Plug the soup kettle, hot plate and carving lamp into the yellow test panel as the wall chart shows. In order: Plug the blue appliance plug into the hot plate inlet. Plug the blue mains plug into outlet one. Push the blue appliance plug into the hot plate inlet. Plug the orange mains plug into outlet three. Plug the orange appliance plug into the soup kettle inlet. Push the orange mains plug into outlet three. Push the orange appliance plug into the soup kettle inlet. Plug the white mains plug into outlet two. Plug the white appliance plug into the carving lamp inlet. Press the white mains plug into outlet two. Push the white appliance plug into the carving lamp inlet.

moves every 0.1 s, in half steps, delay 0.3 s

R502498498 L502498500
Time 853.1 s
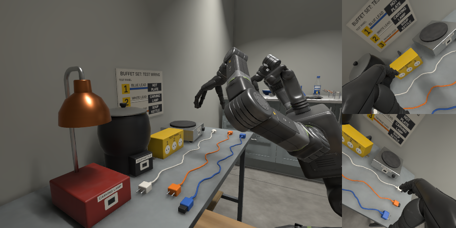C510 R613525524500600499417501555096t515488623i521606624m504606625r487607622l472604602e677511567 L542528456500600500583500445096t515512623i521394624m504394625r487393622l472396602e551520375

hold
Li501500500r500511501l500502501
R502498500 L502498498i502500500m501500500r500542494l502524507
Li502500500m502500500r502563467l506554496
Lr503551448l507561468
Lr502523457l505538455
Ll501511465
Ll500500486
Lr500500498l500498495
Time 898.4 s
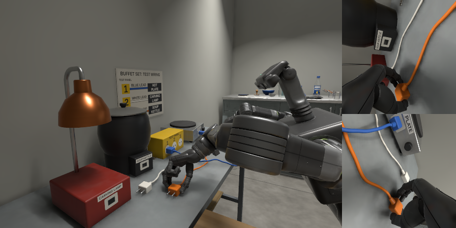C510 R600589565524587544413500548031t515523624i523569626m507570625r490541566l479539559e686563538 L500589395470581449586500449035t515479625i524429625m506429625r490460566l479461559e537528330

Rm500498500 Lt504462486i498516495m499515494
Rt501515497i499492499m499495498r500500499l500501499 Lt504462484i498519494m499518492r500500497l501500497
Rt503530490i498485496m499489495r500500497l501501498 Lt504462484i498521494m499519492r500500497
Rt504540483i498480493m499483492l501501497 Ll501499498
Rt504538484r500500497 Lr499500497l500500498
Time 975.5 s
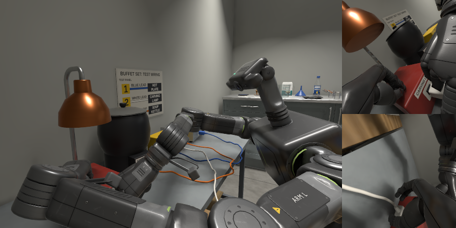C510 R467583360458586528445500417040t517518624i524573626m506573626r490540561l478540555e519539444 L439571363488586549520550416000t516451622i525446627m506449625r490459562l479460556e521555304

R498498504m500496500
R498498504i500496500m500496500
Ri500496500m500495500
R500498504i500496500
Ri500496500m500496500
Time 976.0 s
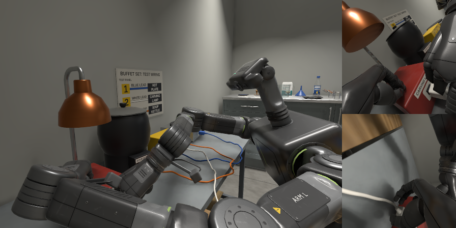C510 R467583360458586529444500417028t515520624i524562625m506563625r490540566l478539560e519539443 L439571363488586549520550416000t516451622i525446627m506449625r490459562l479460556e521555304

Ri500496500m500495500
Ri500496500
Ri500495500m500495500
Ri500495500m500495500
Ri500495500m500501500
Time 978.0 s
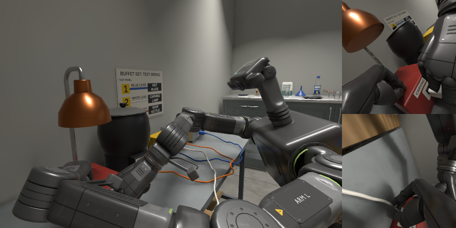C510 R465583361458587527445499417004t518531624i525550626m507549626r490541562l479540556e519540444 L440571362487586550520551416000t516450622i525446627m506447625r490459562l479460556e521556303

R466498543
R466496541
R464496539506508505500
hold
R467500533504506504500 L500522504
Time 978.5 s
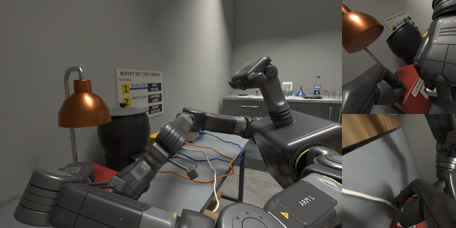C510 R465582361459587526445499417004t518530624i525550626m507549626r490541562l479540556e519540445 L441571361487586550520552417000t516450622i525446627m506447625r490459562l479460556e522556303

R480502522 L497518506
R495504514504502502500t499506499 L495512508
R506504505 L495508508
R510506499502500500500 L495506506
R510506499 L497506506498500500500
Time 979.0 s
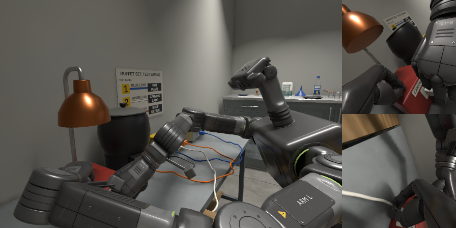C510 R464582362459587527444499417004t516531624i525550626m507550626r490541562l479540556e519540445 L440571362487586550520551417000t516450622i525446627m506447625r490459562l479460556e521556303

hold
hold
R504500504 L502488502e498488502
R502496504500500500500t500502499i499499499m500500498r500500501l500500501e500496500 L504468498t499501500i498506498m500502499r500500501l500500501e498478504
Rt500493500i501513502m501514500r500500502l500500502 L507444489t499508502i499499499m500496500r500500502l500500502e500470502
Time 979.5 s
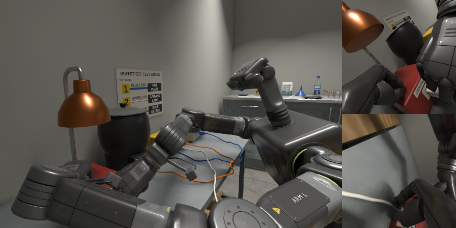C510 R464582362458586528444500417003t515531624i525550626m507550627r490541562l479540556e519540444 L439571363489586549520550416000t517451622i525446627m506449625r490459562l479460556e520556304

R504498504t500486500i500525501m502526499r500499503 L514428479t499518502i500489499m500486500l500501502e502466502
Rt500485501i501526500m499526500r500500502l500500502 L520428460t499524502i501484500m501480501r500500502l500500502
R504496502t500490500i499521498r500500502 L523432444t499525501i500479500m500479501l500500501
R506486499t500496500i499509498r500500501 L524438432t500521500i499480500m500481500r500501502l500500501
R513470493 L526440436t500519499i499481499m499482499
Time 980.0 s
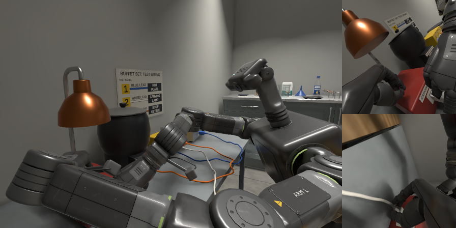C510 R464582362458586529444500417021t515525624i525560628m508562626r490541564l478540558e519539444 L440562361488587549520550416000t516458624i524444626m506445625r490459564l479460558e521550303

R521448490l501499500 L523452448t500519500i500482500m500482500
R529434491t500499500m500501500 L517464465t500516500i500486500m500485500
R536428497t500494500i500506500m500507500 L510482483
R544426504t500488500i500512500m500512500 Lt500504500
R553424517t500484500i500516500m500516500e515448515 L502500502m500499500
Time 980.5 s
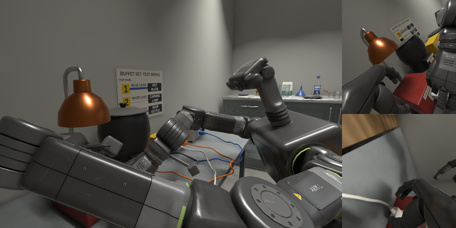C510 R466577360458586528444500417048t515515624i524578625m506578626r490540566l478539559e520536443 L445547346488586549520550416065t515493624i524412626m506413625r490460566l479461559e525544299

R558426525e524432526 Le493500507
R558430529e525432528
R554436527e526440524
R542452520e524452518
R529468515e519466512
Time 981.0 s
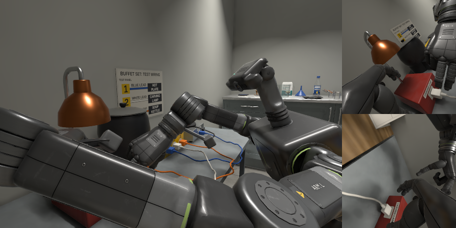C510 R477560362458586528444500417079t515500625i524594626m506594626r490540566l479539559e524524446 L446545343488587549520550416084t515503625i524405626m507404625r490460566l479461559e525543299

R513484509
hold
R504498502
hold
hold
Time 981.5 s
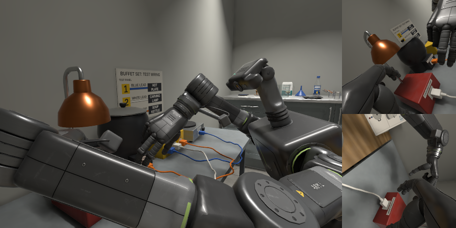C510 R486549366458586528444500417083t515498624i524596625m506596626r490540566l479539559e529513451 L446545343488587549520550416084t515503625i524405626m507404625r490460566l479461559e525542299

R494510495t500506500i500495500m500495500 L499508512t500496500i500503500m500505500
R487524491t500511500i500489500m500490500 L496520524
R475540484t500512500i500488500m500489500 L493530533t500496500i500503500m500505500
R470546481t500511500i500489500m500488500 L491534537t500497500i500503500m500505500
R468550477t500511500i500488500m500488500 L490534539t500496500m500505500
R468552477t500510500i500488500m500488500 L490534539i500503500m500505500
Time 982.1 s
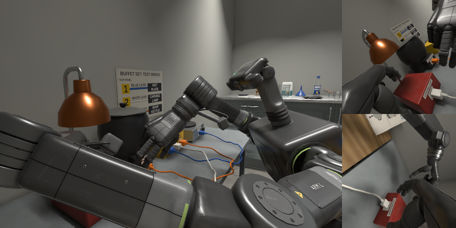C510 R484552365458586529444500417068t515505624i524588626m506589626r490540566l479539559e528514450 L445548346488587549520550416077t515499625i524407626m507408625r490460566l479461559e525543299

R468552477t500509500i500493500 L490532539t500497500i500503500m500505500e493514513
R468548479t500508500i500494500m500494500 L490530539t500497500i500503500m500505500
R475540484t500503500m500496500 L491524537t500497500i500503500m500505500
R483528488i500499500m500499500 L491518535t500497500i500503500m500505500
R492514495t501507498i499495499m500495498r500500499 L491512531t500497500i500503500m500505500
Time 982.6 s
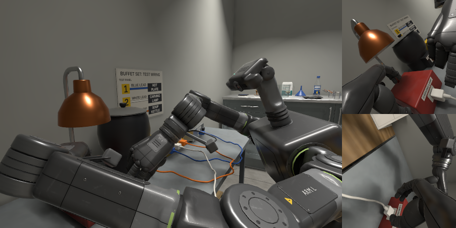C510 R476565359458586529444500417036t515521625i524572626m506572626r490540566l479539559e525522444 L442557355488587549520550416066t515495625i524412626m506416625r490460566l479461559e523548301

R496504500t500502500i500499500m500499500r499500500e500504496 L493508528t500496500i500503500m500505500
Rr500500501e500502498 L498504518i500503500m500505500
Rr500500501 L501500508t500496500i500504500m500505500
R504498500500500498500i500501500m500501500 Lt500496500i500504500m500505500
Lt500496500i500504500m500505500
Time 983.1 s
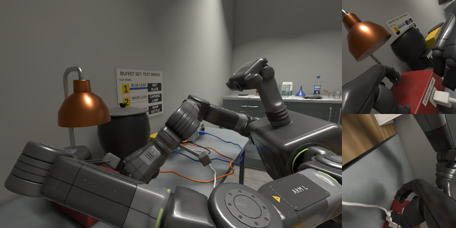C510 R472570357458586529444500417026t515526624i524567625m506568625r490540566l479539559e524527440 L439561362489587549520550416055t515490625i524416626m506423626r490460566l479461559e520550305

Lt500496500i500505500m500506500
Lt500495500i500505500m500506500
R500502504 L504500502t500495500i500506500m500506500
R495512508e490526503 L502506502t500495500i500506500m500506500
R489524511e485538509 L502512504t500495500i500507500m500506500
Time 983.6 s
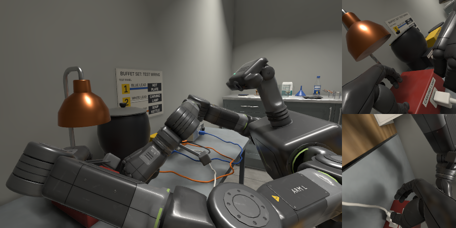C510 R472570357459586529444501417029t515525625i524569625m506569625r490540567l479539559e524527440 L439561363488587549520550416042t515484625i524423626m506432626r490460566l479461559e520550305

R485532513498500500500 L500516504t500495500i500507500m500506500
R483534514 L502516504t500494500i500507500m500506500
R485534515 L502514502t500494500i500507500m500506500
R487534513e489536509 L504514504t500494500i500507500m500506500
R487530513e489542509 L502514504t500494500i500507500m500506500
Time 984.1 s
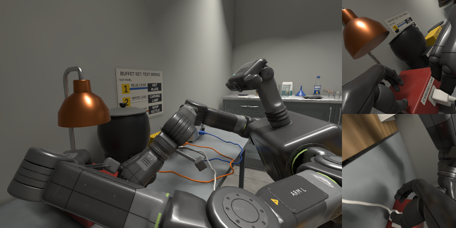C510 R469575358459587528444500417029t515525625i524569625m506569625r490540567l479539559e522531442 L439564363488587549520550416025t515477625i524433626m506441626r490460566l479461559e520551305

R491522511t500505500i500495500m500495500e491538509 L502514504t500494499i500507499
R493510507t500506500 Lt499494499i500507499
R498502504i500495500m500495500 Lt499494500i500506500
R500498502t500505500i500495500m500495500 Li500505500
R502496504t500505500i500495500m500495500 Lt500496500
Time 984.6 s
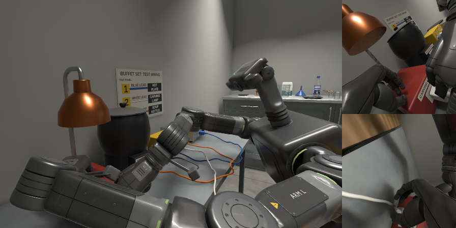C510 R466583361459587528444500417024t515527625i524566626m506567626r490540567l479539559e519539444 L439568363488587549520550416006t516467624i524444626m506450626r490460566l479461559e520553305

R500498504t500505500i500494500m500495500 Lt500494500
Rt500503500i500494500m500494500
R498498504t500499500i500494500m500494500 Lt500497499i500502500m500501499r500500499
R497498506i500494500m500494500 L502502502t501491496i499505498m499505497r500499498l500500499
R491498509i500494499m500494499 L502512502t501494498i499503499m499503498r500500497l501500497
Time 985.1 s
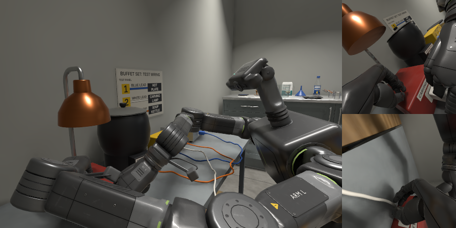C510 R465583362459587528444500417010t516534625i524558626m506559626r490540567l479539559e519540445 L439568363488587549520550416000t515461625i524450625m506450626r490460566l479461559e520554305

R489496511i500493499m500499500 L502520502t501496499i499501499m500502499r500500497
R485496515500502502500t499507498i499496498m500497498r500500499 L504520502r500500497l501500497
R484496519t501520494i497492497m499492496r500500497l500501498 L504522502t501490497i498506498m500506497l500499498
R478498522t502531488i495487494m499487493l500500497 L502520504t503481491i497512495m499512493r500499498
R476498524t503534485i495485493m498485492r500500497l501500497 Lt504475487i495516493m498516491r500499497l500499498
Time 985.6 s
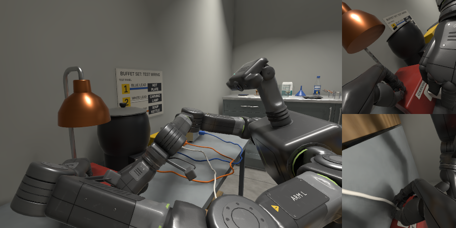C510 R464583362459587528444500417006t516531625i525551626m506553626r490540567l479539559e519540445 L439570363488586549520551416000t515457623i524449625m506449626r490460563l479461557e520555305

Rr500500497l501501497 Lt504478487m497515491l500500498
R482498518i495483492r500500497l501501498 Lt503484491i495509496m496512493r499500497l500499498
R489500515r500500497l500500498 Lt502491495i496505498m498512495r499499497l500499498
R493500509r500500497l500500498 Lt502496498i497502499m499509497r499499498
R499502506502502500500i492485493m496484492l500500498 Lt502501501i498501500m501506499r500499501l500500501
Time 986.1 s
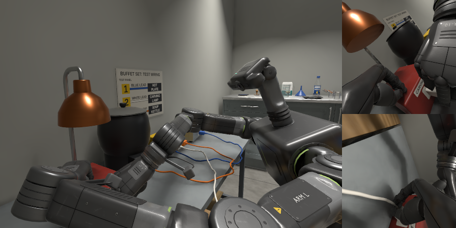C510 R463583362458587527444499417003t518534624i524552626m509552625r490540562l479540555e519541446 L439571363488586549520551416000t515452621i525455624m506449625r491459559l479460554e520556305

R502502504r500501497l500501498 Lr500500503l501501502
R501500506500500500500 Lt501499501m501505499r500501504l501501503
hold
R495498510t503532485r500501499l500501499 Ll500501502
Lr500500501
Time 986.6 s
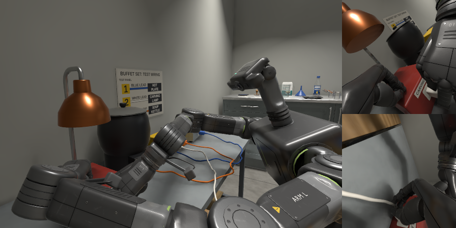C510 R464583362459587528444500417001t516534624i526549625m506553625r490540558l479540552e519541445 L439570363488586549520551416000t515454622i524450626m506451625r490459559l479459554e520555305

hold
R497496506t502524490i495493497m500491494r500500501l500500501 L499510506
R502496504500500500500t500503498i498510501m501508499r500499504l501499504 L501502506
Rt500485500i499525501m501523500r500499508l501498507 L502486502t500505501i499500500m500500499r500500501l501500501
R502496502t500480500i501524500m501525501r500499507l500499504 L504470498t500506501i500498500m500499498r500500502l501500502e500480502
Rt499479500i499521499m500523500 L509448487t500508501i500493500m500494498r500501503l500500502e504470498
R506494499t500491500i499509499m500509500r500500502l500500502 L516432475t500514501i501490499m500488499r500500502l500500502
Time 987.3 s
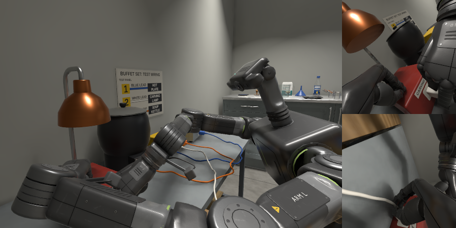C510 R464583362459587527445500417006t515535624i524555626m506557624r490541559l479541554e519541446 L439570363488586549520550416000t515454623i524450626m506450627r490459562l478460556e520555305

R510484497i499503500m500501500l500500502 L522428458t500517501i501484500m500484500r500500502
R512472495m500497500 L525434444t500518501i500480500m500482501
R519452492l500500501e507476489 L526438434t500518500i499480500m500482500
R527438490t500499500i500502500m500501500l501499501e511464489 L526440436t500519500i499481500m500482500
R537426495t500493500i500507500m500507500 L523450448t500519500i500482500m500482500
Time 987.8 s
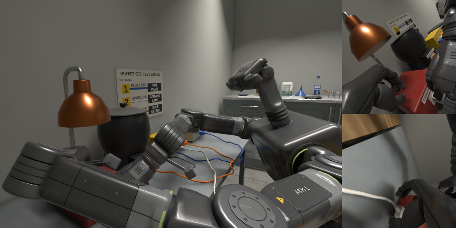C510 R464582362458587527445499417050t515514624i524578625m506581625r490540566l478540558e519540446 L441559359488587549520550416014t515468624i524440625m506438625r490460565l479461559e522549303

R544424504t500488500i500513500m500512500 L517464463t500518500i500483500m500483500
R551424513t500485500i500515500m500515500e515452515 L510480481
R556424521t500489500e520434524
R558428525e524438528
R556432527e524444526
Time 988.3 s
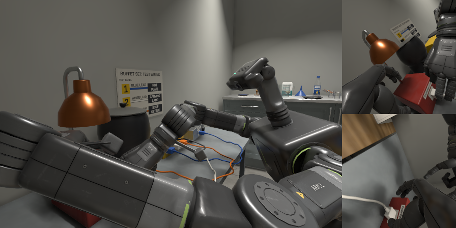C510 R471568360458587527445499417062t515509624i524585626m506585625r490540566l479539560e521531445 L446546344488586549520550416072t515497625i524409626m506409626r490460566l479461559e525543299

R546450522500500500500e524450518
R531460515e523456510 L502498502
R519478508
R510490505
hold
